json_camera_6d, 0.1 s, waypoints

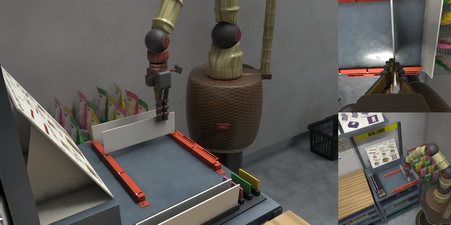R -30 13 1179, 4 91 41, -53 -33 78, 3. Base. Camera 600, -3 -92 -40
{"arm": {"position": [-0.030, 0.013, 1.179], "rotation": [-0.849, 0.244, -0.468, -0.526, -0.328, 0.784], "gripper": 0.003}, "base": [0.000, 0.000, 0.000]}

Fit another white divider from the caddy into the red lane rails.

{"arm": {"position": [-0.030, 0.014, 1.180], "rotation": [-0.850, 0.237, -0.470, -0.526, -0.328, 0.785], "gripper": 0.000}, "base": [0.000, 0.000, 0.000]}
